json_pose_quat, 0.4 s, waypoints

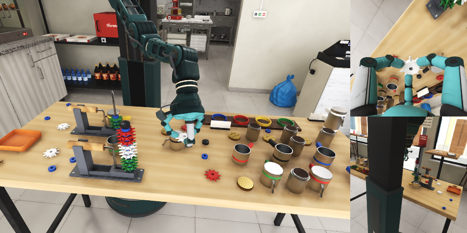R 483 469 143, 0 0 -100, -87 -50 0, 34, tips 0 -20 135, 24 14 136, -24 14 136. Base. Camera 967 594 521, -82 -27 -51, -33 94 3
{"arm": {"position": [0.483, 0.469, 0.143], "rotation": [0.000, 0.865, -0.502, 0.000], "gripper": 0.034, "thumb": [0.000, -0.020, 0.135], "index": [0.024, 0.014, 0.136], "middle": [-0.024, 0.014, 0.136]}, "base": [0.000, 0.000, 0.000]}

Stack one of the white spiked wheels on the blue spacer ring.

{"arm": {"position": [0.483, 0.469, 0.175], "rotation": [0.000, 0.863, -0.506, 0.002], "gripper": 0.019, "thumb": [0.000, -0.019, 0.135], "index": [0.021, 0.012, 0.134], "middle": [-0.021, 0.012, 0.134]}}
